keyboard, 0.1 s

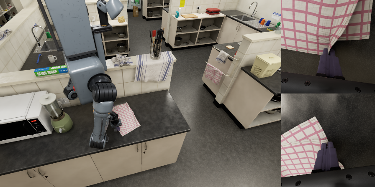R -213 1209 808, 11 99 6, -94 12 -31, 2. L -301 1208 1099, 12 99 4, -95 12 -29, 2. Base. Camera 2139, 0 68 73, 100 0 0

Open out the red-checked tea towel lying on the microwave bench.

R> d7 r8 w1 i1 l1 x1 L> d8 r9 x2
